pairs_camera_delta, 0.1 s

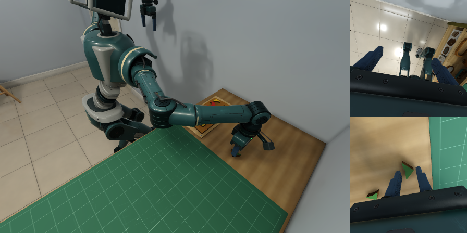R 256 139 643, -3 72 69, -74 45 -50, 33. L -177 -614 1064, -4 72 70, 68 53 -51, 110. Base. Camera 578, 4 -72 -70

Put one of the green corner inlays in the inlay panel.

R: position x=+0 y=+1 z=+2 rotation rx=-0.1 ry=+0.0 rz=-0.1 grip=-3 | L: position x=+0 y=+0 z=+0 | base forward=+0 left=+0 turn_left=+0.0
